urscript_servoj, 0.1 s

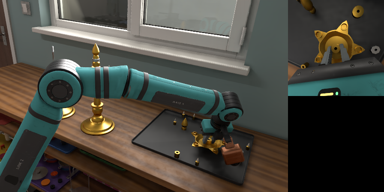R joints 73 23 81 24 76 87, 383 -765 50, 39 10 -92, 23 -97 0, 26. Base. Camera -474 -572 622, 90 9 -42, 13 -99 6
servoj([1.2796, 0.4003, 1.4178, 0.4251, 1.3206, 1.5190])
rq_move(196)
set_base([0.000, 0.000, 0.0000])

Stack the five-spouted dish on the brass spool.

servoj([1.2501, 0.3429, 1.4112, 0.4211, 1.3669, 1.5713])
rq_move(255)
set_base([0.000, 0.000, -0.0001])
